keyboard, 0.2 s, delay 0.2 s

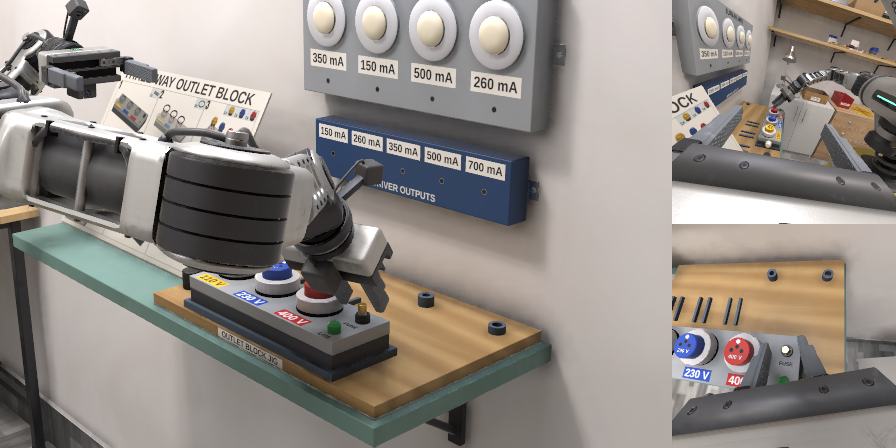R 27 411 1023, 32 78 54, 86 0 -52, 38. L -318 213 1364, 69 7 -72, -73 -1 -69, 110. Camera 506, 0 30 95, 100 0 0

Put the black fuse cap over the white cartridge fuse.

R> a26 r9 w27 k2 q6 j1
